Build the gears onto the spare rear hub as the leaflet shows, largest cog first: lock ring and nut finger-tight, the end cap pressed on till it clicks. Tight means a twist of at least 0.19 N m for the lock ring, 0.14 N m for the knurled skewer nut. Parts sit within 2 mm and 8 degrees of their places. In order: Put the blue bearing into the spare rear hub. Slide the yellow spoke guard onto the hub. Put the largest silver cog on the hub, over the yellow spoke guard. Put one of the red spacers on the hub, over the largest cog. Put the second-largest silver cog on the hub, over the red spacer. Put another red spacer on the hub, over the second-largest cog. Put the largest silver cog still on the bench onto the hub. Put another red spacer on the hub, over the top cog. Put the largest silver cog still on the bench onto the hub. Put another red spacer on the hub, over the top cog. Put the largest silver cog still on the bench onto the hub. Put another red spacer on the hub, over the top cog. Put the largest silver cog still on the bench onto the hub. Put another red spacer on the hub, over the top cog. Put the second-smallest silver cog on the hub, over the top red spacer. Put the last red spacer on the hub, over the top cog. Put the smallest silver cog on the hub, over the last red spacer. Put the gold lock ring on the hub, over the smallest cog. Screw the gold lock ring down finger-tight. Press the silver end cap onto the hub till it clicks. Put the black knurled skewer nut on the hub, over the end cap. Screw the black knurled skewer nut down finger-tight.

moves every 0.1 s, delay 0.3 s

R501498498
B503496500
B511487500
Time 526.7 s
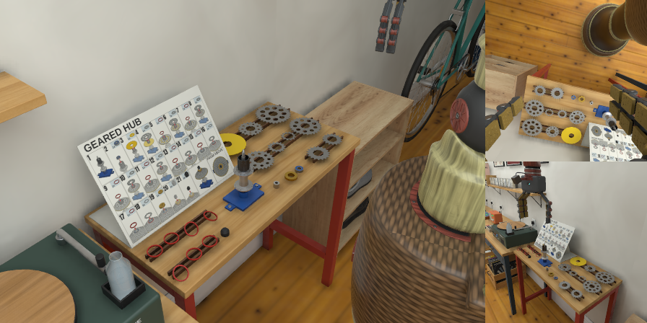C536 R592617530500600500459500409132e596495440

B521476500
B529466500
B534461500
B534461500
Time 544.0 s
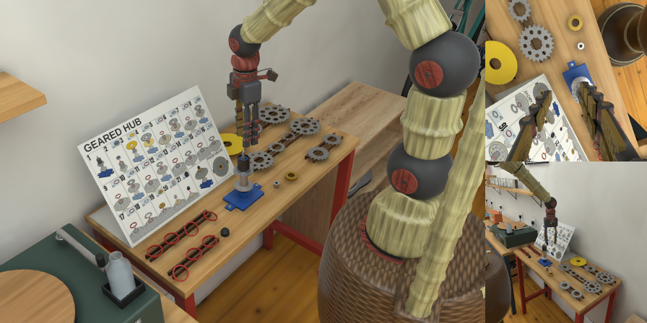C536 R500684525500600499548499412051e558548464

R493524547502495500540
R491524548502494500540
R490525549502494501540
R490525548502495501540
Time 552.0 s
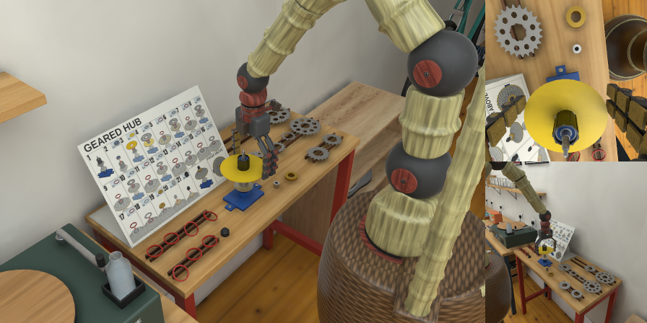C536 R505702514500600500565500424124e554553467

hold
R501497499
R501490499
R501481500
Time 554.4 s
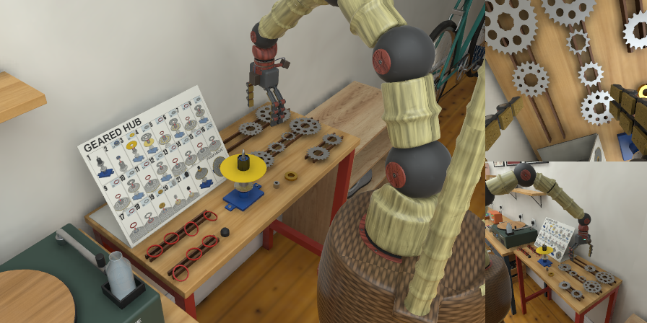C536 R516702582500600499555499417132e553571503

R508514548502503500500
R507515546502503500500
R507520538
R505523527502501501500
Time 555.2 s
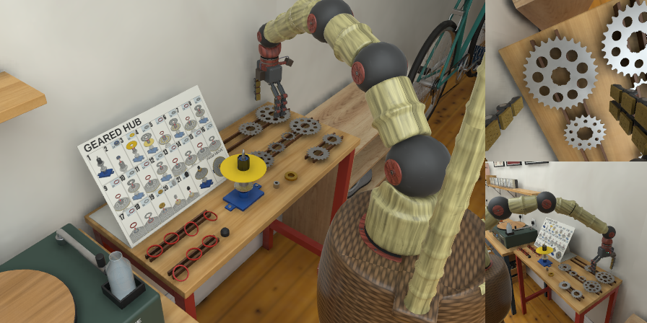C536 R521718619500600499550499414132e553602529

hold
hold
R499504499500501500500
R498509499
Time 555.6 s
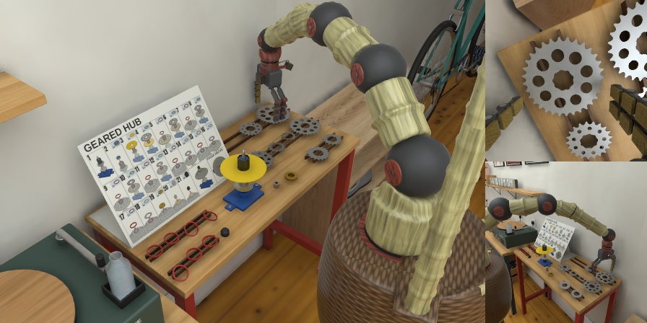C536 R521721619500600500550500414132e553605530

R499511499
R500508499
R500503499
hold
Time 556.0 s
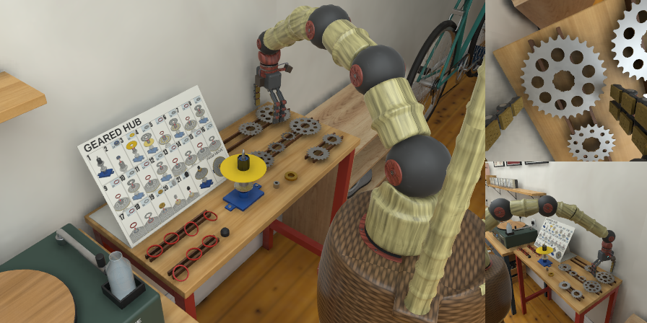C536 R521724620500600500549500413132e553607530

hold
R501498498500500500478
hold
hold
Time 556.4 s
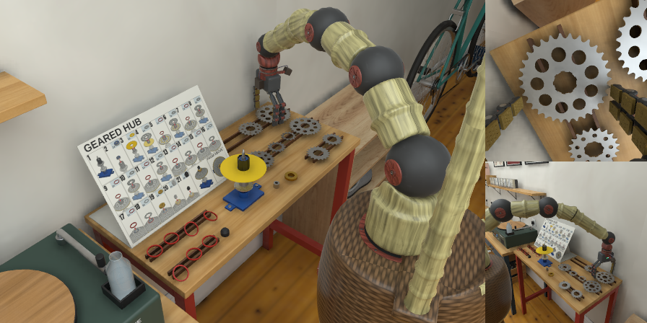C536 R521726620500600500549500413132e553609531

hold
hold
hold
hold
hold
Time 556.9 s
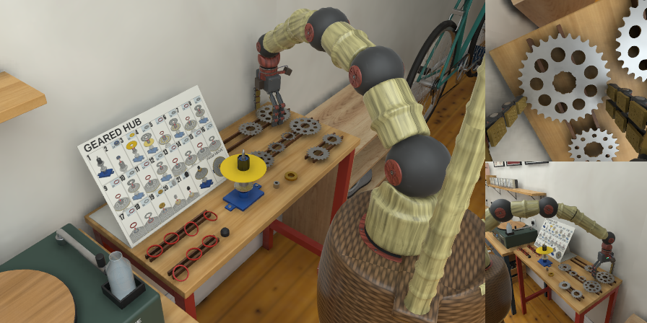C536 R521726620500600500549500413123e553609531

R500497498
R500490498
R500481497
R499471490
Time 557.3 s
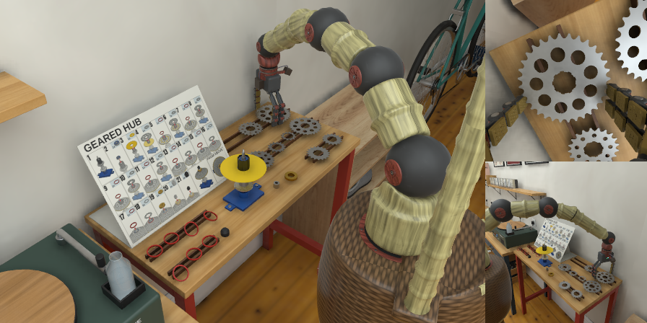C536 R521726620500600500549500413123e553609531

R496466479
R492469465501499500500
R490476454501498500500
R489481450500497500500
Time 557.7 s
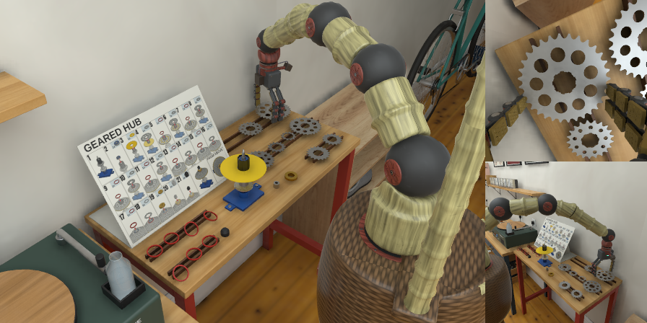C536 R520720618500600500549500413122e553604529

R489481451
R488482451499498500500
R489482450500498500500
R489482450500497500500
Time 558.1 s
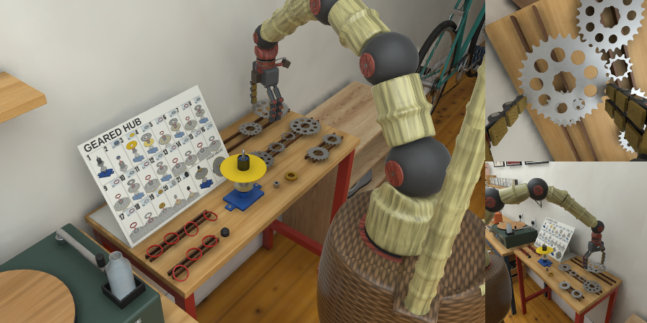C536 R516710601499600503552503414122e552585516

R488481450
R488482450499498500500
R489482451500498501500
R489482450500497501500
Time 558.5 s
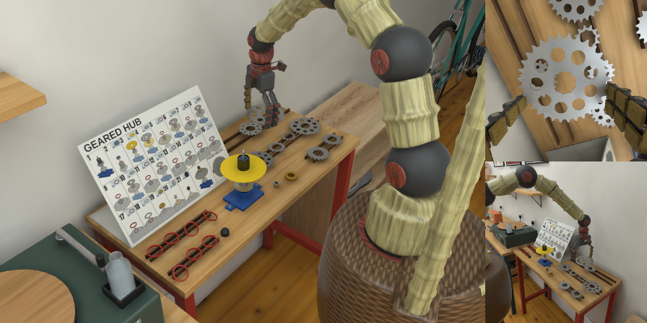C536 R511703580499600504554504416122e552572502

R489481450
R489482450499498500500
R488482451499498500500
R488481451500497500500
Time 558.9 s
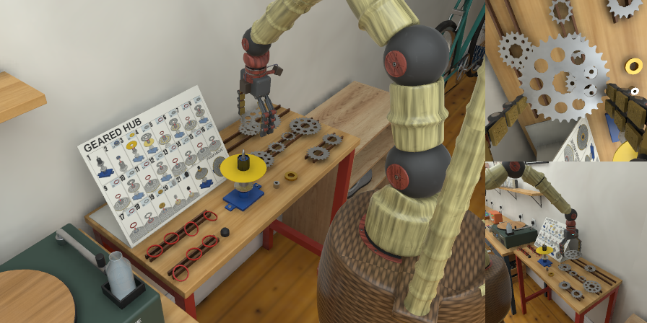C536 R506696558497600505557505418122e553561487

R488481451
R489482450500498501500
R489482450499498501500
R489482452499497500500
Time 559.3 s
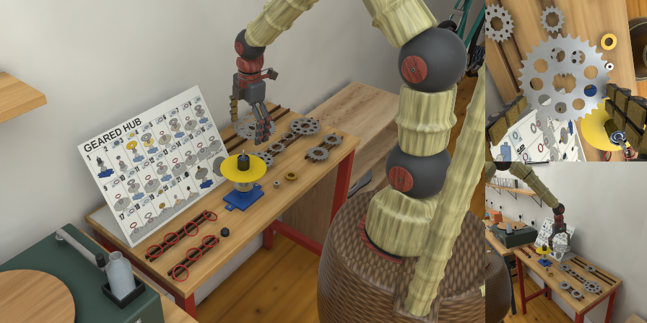C536 R501689537497600505559506420122e555553472

R489485456
R491494464499498500500
R494504474
R497515487
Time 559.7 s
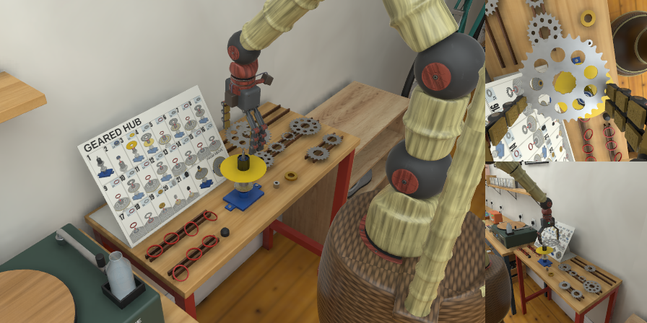C536 R496682516496600506562507422122e560547458

R500523496500500501500
R501521500
R501514500
R501506500
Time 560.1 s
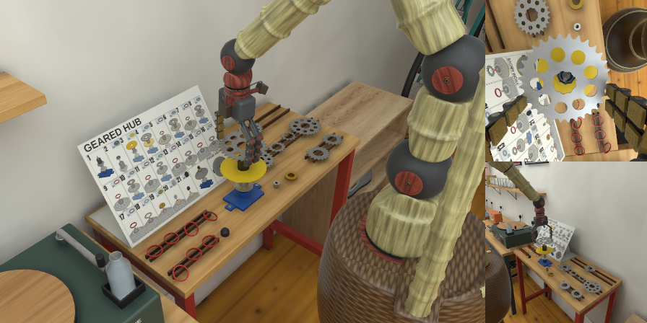C536 R494684504496600506563507423122e560546454

hold
hold
hold
hold
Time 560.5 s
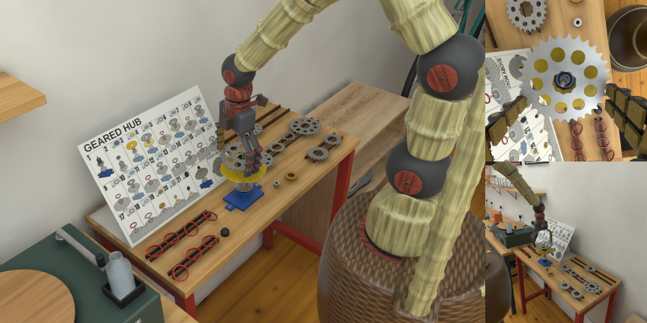C536 R493691504496600506563507423122e557549457

hold
R501498501
hold
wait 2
R502500499
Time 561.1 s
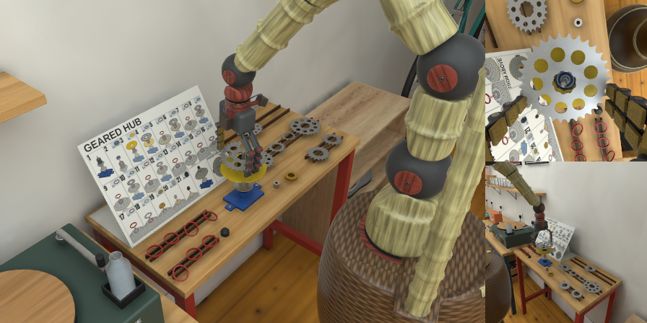C536 R493691505495600506563507423122e557549457

R503503499499499499500
R503503499
R501502500500500500500
R500500501
R500499502
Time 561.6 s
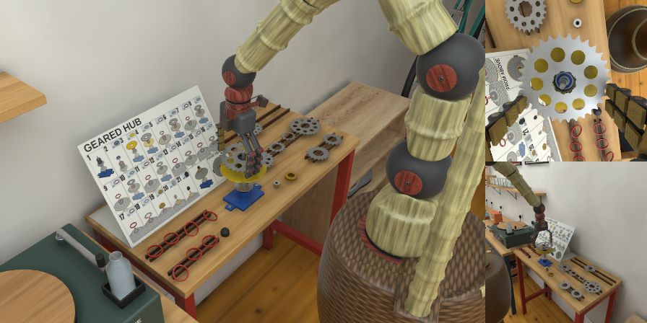C536 R494692504496600505564506423122e556549457

R500498501
R499498500500500500500
R499499500498500499500
R500500500497500497500
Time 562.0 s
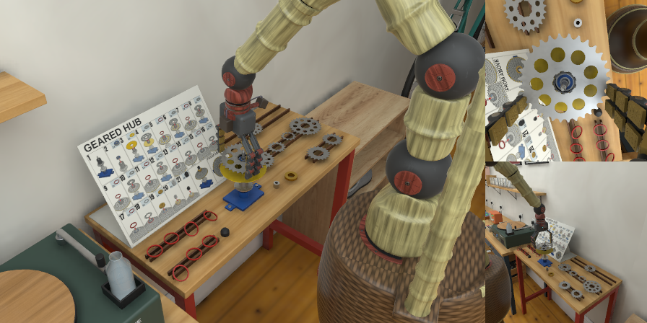C536 R494693505496600505563506423122e555549458

R500500500497499498500
R501498500499499500500
hold
hold
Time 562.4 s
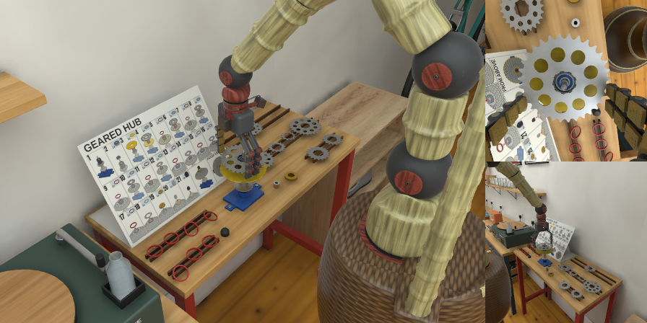C536 R494694505500600502563502423122e554550459

R500503500
R501509500499500499500
R501512500
R501512500499500499500
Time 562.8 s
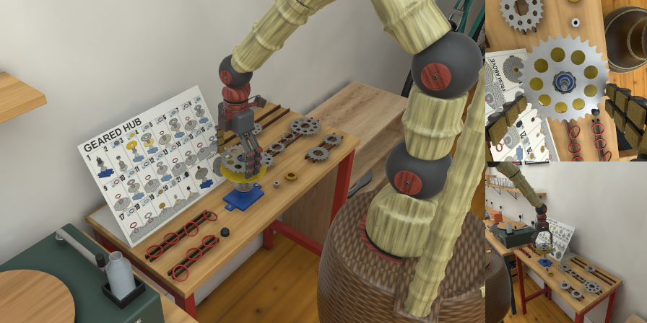C536 R494694505499600501564502423122e554550460

R501508499
R501505500500500500514
hold
hold
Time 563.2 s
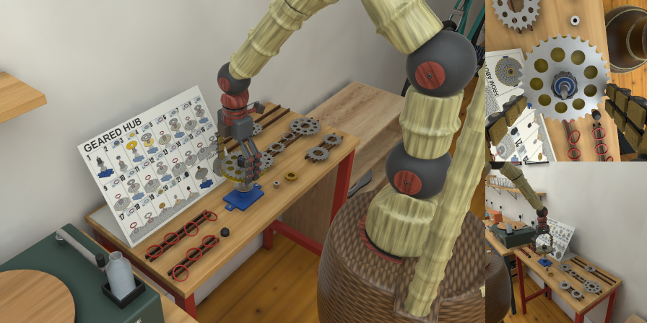C536 R494699505500600500564500423122e550553462

hold
hold
hold
R501499499
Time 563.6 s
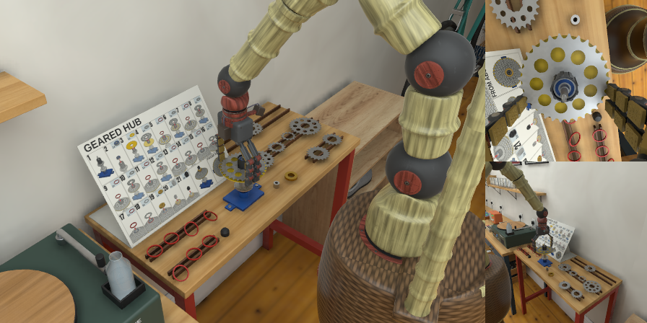C536 R494700505500600500564500423123e549553463

hold
R501497499
R501490500
R501481500
R501468500
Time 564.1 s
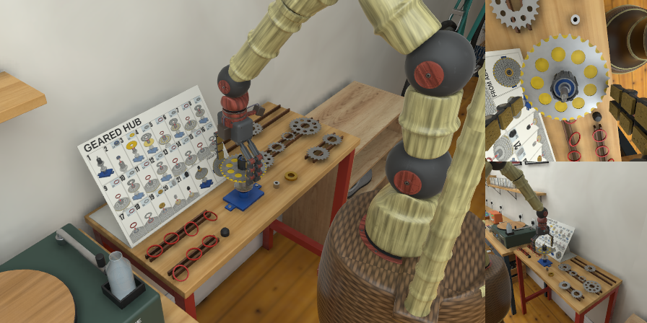C536 R494700505500600500564500423132e549553463

R501458499
R500456498499501500500
R498464497499502499460
R494478495499504499460
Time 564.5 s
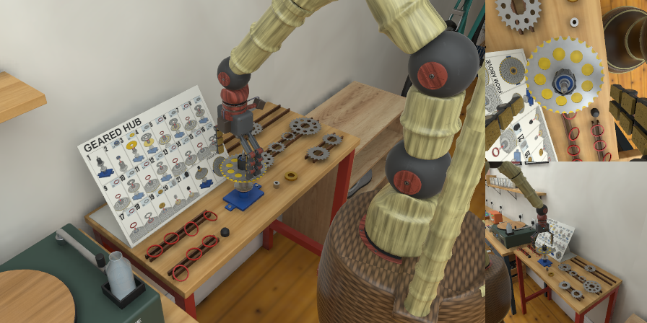C536 R494693505500600500564500423132e553550460

R491491492499505500460
R492500492498506500500
R492504492498506500500
R489511488498509500460
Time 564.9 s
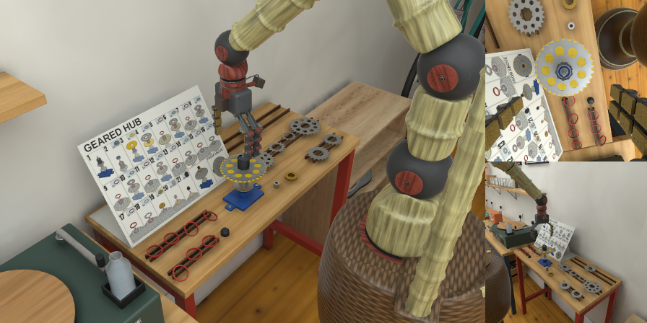C536 R492678503500600499561499421132e559546455

R486518484497513500460
R485524484497516501460
R485527485497517501460
R487531487496517500460
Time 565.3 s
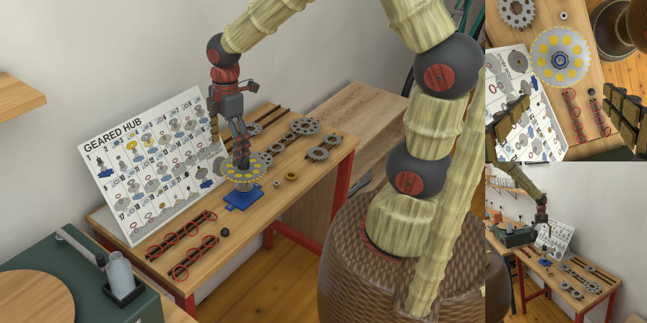C536 R488681499501600497552497415111e556547456

R490534489496517500464
R491536491496517500500
R493536492497516500500
R496537494497513499500
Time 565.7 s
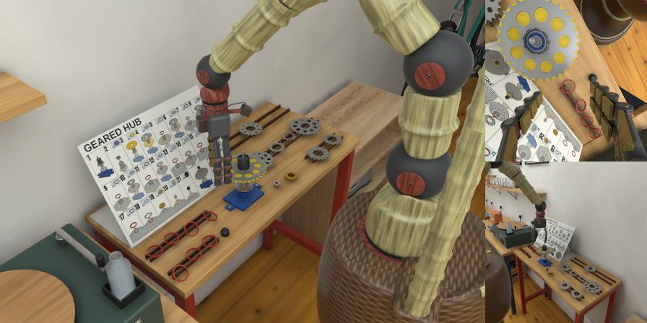C536 R481693493500600492529492405074e546552459

R498535497498509500500
R499526499499505501500
R502516499
R502506500
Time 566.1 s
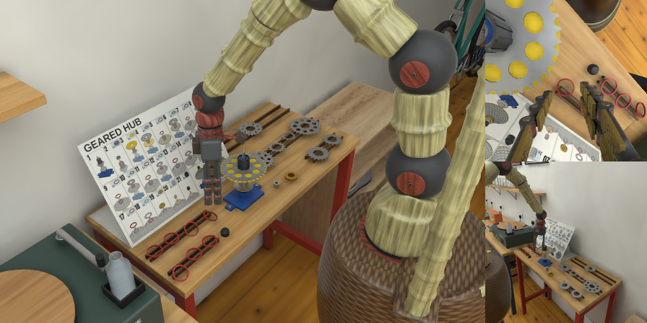C536 R477709489500599487507487401048e536561464

hold
hold
R499505499498500502500
R498511499497500503500
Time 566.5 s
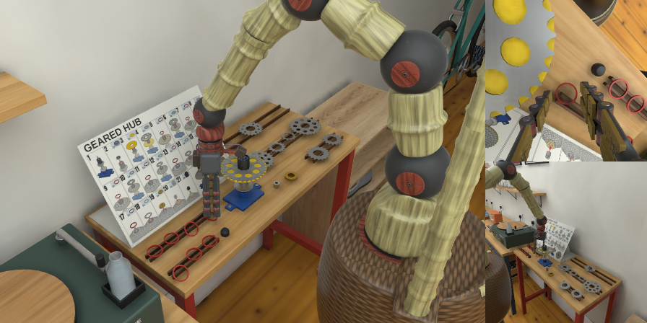C536 R477718489499599486502486401048e532565467

R499513499498499502500
R500509498499499501500
R501505498
hold
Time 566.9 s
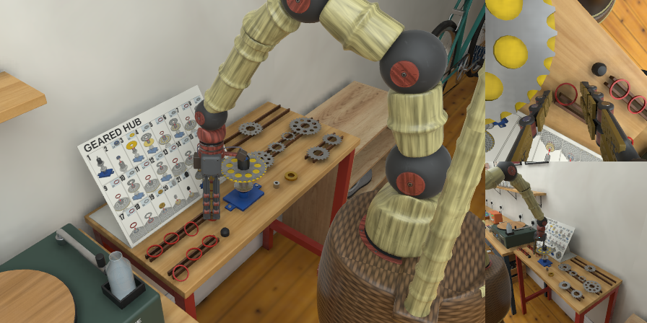C536 R477721488496599484503484401048e531567468

hold
R501500499500500501481
hold
hold
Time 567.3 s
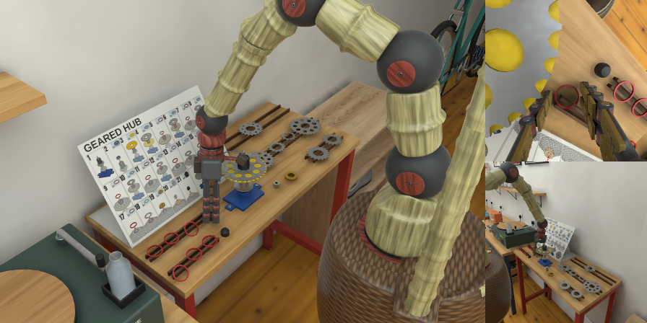C536 R476723488496598483504483401048e530569469

hold
R501499500499500500500
hold
hold
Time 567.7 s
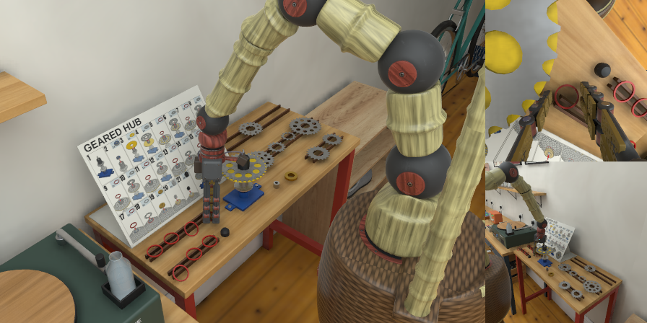C536 R476723488495599484504484401048e530569469

hold
hold
hold
R501498499
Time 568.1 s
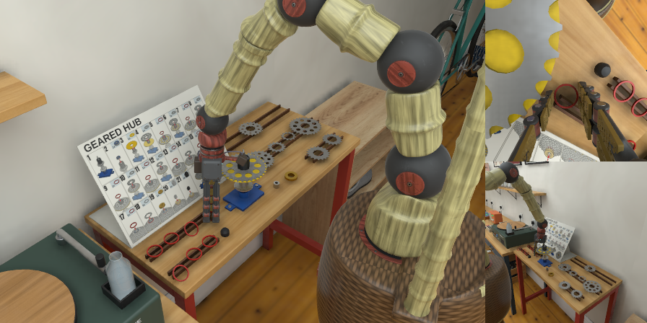C536 R476723488495598483504483402040e530569469

R501491499
R501481500
R501469501501500499500
R501463500502500497500
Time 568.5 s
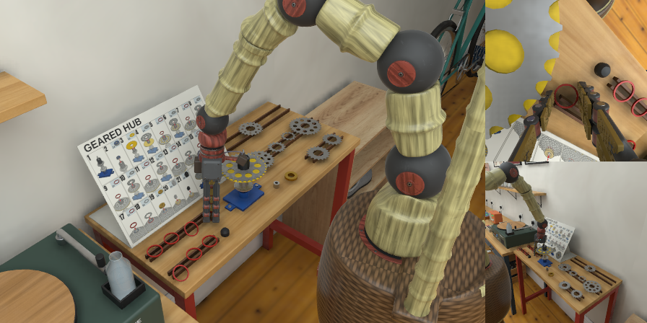C536 R476723488495598483504483402039e530569469

R501468500502500496500
R501477500501500496500
R501479501502500496500
R502475502503500496500
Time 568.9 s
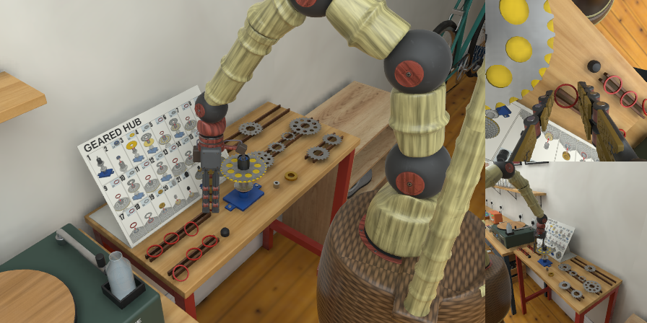C536 R476712488496599484504484401039e535562465

R507465505504501493500
R512456510506501491500
R518453518507500489500
R525458524507500488500
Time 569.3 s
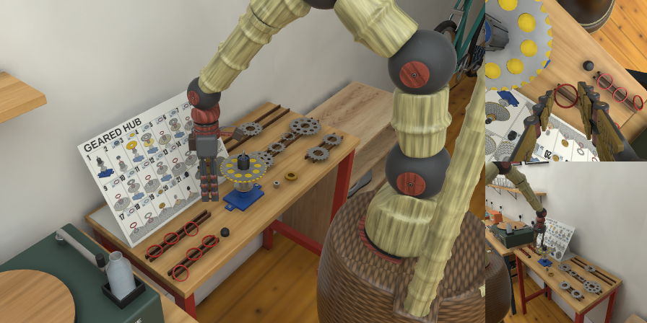C536 R476702488502599488503488401039e538558462

R531466530507501488500
R534474533507500489500
R531485530506500490500
R526496524505500492500
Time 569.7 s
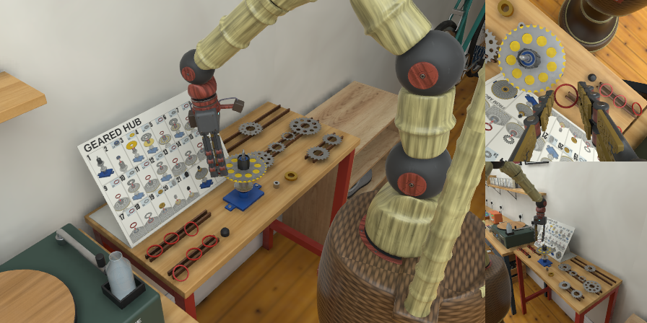C536 R484684495516599497501497400039e544551458

R516511514503500495500
R508522506502500498500
R504522502
R502516500
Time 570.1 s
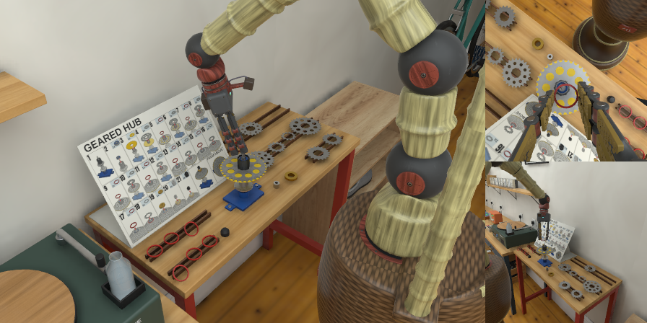C536 R496677507529596505500505400039e547549459

R502508499
hold
hold
R501500499500500501500
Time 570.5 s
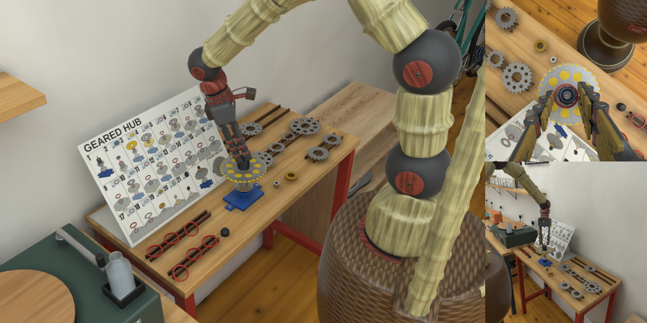C536 R498686509531595506500506400039e544553462

R500503499499500502500
R500503499
R501502500500500501500
R501501501
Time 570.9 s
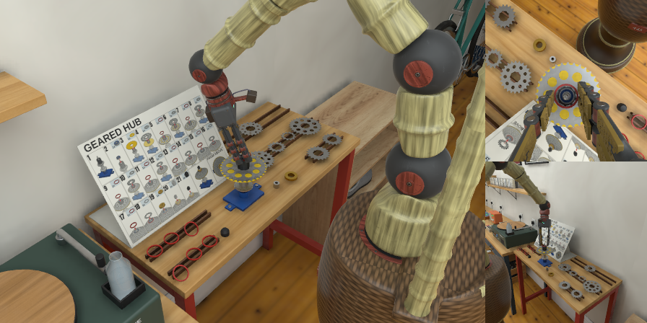C536 R498687509530595506501507400039e544553462

R502500502
R501499502
R500499501
R500499501498500500500
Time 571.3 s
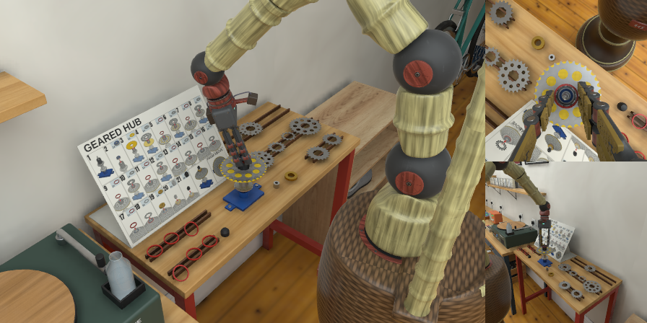C536 R498689509529596506500506400039e544553462

R501500501496500500500
R501500501
hold
hold
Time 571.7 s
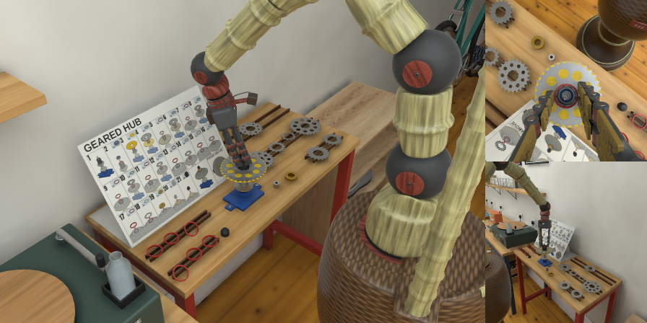C536 R498689509529596505500505400039e543554463

R501505500
R501511500501500501500
R501511500
R501507500500500501514
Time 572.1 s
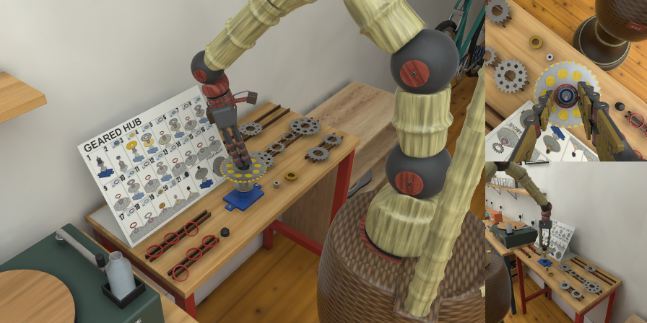C536 R498690509529596502500502400039e543554464

R501503500500500501511
hold
hold
hold
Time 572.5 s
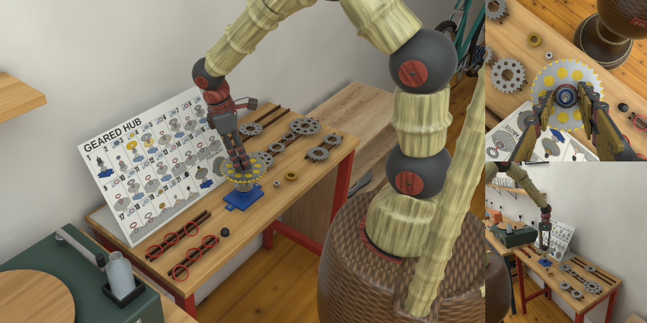C536 R498694509528596503500503400039e541556465

hold
R502498499
R502491499
R501481500
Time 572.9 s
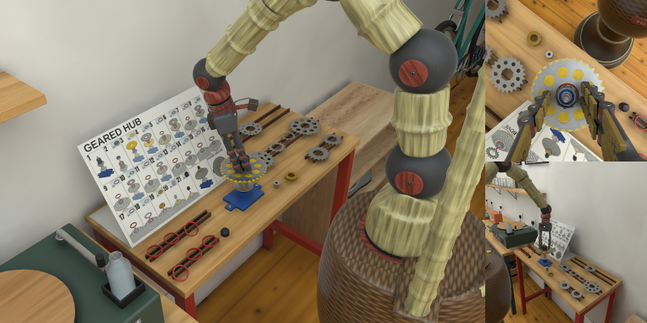C536 R498694509528596503500503400050e541556465

R501468500
R502462502500500500540
R506468510499500501540
R512481519499499501540
